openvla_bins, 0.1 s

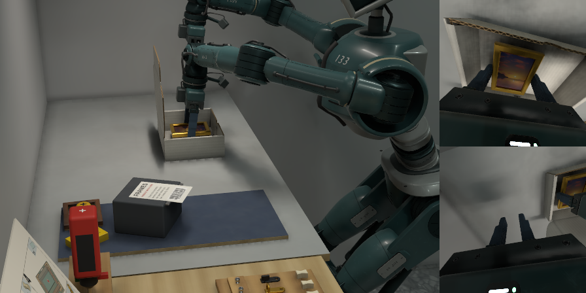R -89 -247 2061, -13 93 35, 18 37 -91, 26. L -83 -52 1918, -12 93 36, 16 37 -92, 80. Base. Camera 1505, -1 -93 -38

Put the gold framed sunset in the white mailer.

128 128 128 128 128 128 61 128 130 128 128 128 128 173 128 128 128
